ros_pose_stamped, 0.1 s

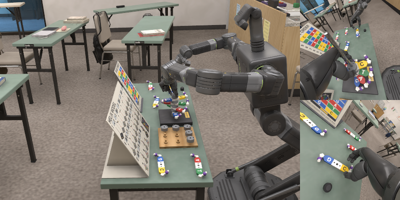R 466 -466 55, 0 0 -100, 100 0 0, 38, tips 15 20 125, 24 73 125, 6 73 125, -10 40 66, -21 39 60. L 463 -29 151, -28 -12 -95, -40 92 0, 27, tips 15 -25 124, 24 -67 125, 6 -67 125, -11 -43 56, -22 -42 51. Base. Camera 553 1537 821, 2 -91 -41, -100 -1 -3
right_pose: {position: {x: 0.4665, y: -0.4659, z: 0.0547}, orientation: {x: -0.707, y: -0.707, z: 0.000, w: 0.001}}
right_gripper: {position: 0.0384}
right_thumb: {thumb_x: 0.0150, thumb_y: 0.0198, thumb_z: 0.1246}
right_index: {index_x: 0.0236, index_y: 0.0734, index_z: 0.1255}
right_middle: {middle_x: 0.0064, middle_y: 0.0731, middle_z: 0.1250}
right_ring: {ring_x: -0.0098, ring_y: 0.0401, ring_z: 0.0657}
right_little: {little_x: -0.0214, little_y: 0.0391, little_z: 0.0596}
left_pose: {position: {x: 0.4634, y: -0.0293, z: 0.1512}, orientation: {x: 0.201, y: -0.967, z: 0.031, w: 0.153}}
left_gripper: {position: 0.0269}
left_thumb: {thumb_x: 0.0148, thumb_y: -0.0249, thumb_z: 0.1244}
left_index: {index_x: 0.0237, index_y: -0.0669, index_z: 0.1254}
left_middle: {middle_x: 0.0065, middle_y: -0.0667, middle_z: 0.1254}
left_ring: {ring_x: -0.0106, ring_y: -0.0429, ring_z: 0.0561}
left_little: {little_x: -0.0221, little_y: -0.0417, little_z: 0.0511}
base: {forward: 0.0000, left: 0.0000, turn_left: 0.000}

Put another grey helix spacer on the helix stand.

right_pose: {position: {x: 0.4664, y: -0.4662, z: 0.0545}, orientation: {x: -0.707, y: -0.707, z: 0.000, w: 0.002}}
right_gripper: {position: 0.0388}
right_thumb: {thumb_x: 0.0152, thumb_y: 0.0199, thumb_z: 0.1246}
right_index: {index_x: 0.0236, index_y: 0.0734, index_z: 0.1254}
right_ring: {ring_x: -0.0098, ring_y: 0.0401, ring_z: 0.0658}
right_little: {little_x: -0.0210, little_y: 0.0392, little_z: 0.0591}
left_pose: {position: {x: 0.4636, y: -0.0297, z: 0.1461}, orientation: {x: 0.201, y: -0.967, z: 0.030, w: 0.153}}
left_gripper: {position: 0.0123}
left_thumb: {thumb_x: 0.0176, thumb_y: -0.0470, thumb_z: 0.1183}
left_index: {index_x: 0.0219, index_y: -0.0547, index_z: 0.1217}
left_middle: {middle_x: 0.0059, middle_y: -0.0565, middle_z: 0.1211}
left_ring: {ring_x: -0.0108, ring_y: -0.0432, ring_z: 0.0559}
left_little: {little_x: -0.0217, little_y: -0.0417, little_z: 0.0512}
base: {forward: 0.0002, left: -0.0001, turn_left: 0.000}
